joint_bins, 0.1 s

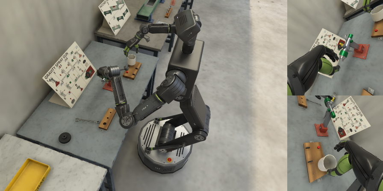R joints 27 67 -32 108 80 -57 -19, 451 -300 919, 3 -1 -100, 71 70 2, 79, tips 15 0 124, 24 94 125, 6 94 125, -10 40 66, -22 39 59. L joints 42 33 -35 116 46 -80 6, 502 108 999, 19 -1 -98, -73 67 -15, 18, tips 15 -30 124, 24 -64 125, 6 -63 125, -10 -40 66, -21 -39 60. Torso joints 455. Base. Camera 20 1005 2042, 14 -62 -77, -96 -29 6

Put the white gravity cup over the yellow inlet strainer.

129 126 127 125 128 126 127 216 128 128 128 128 128 128 128 128 128 128 128 128 128 128 128 114 144 136 136 132 144 117 49 128 128 128 128 128 128 128 128 128 128 128 128 128 128 128 128 128 128 128
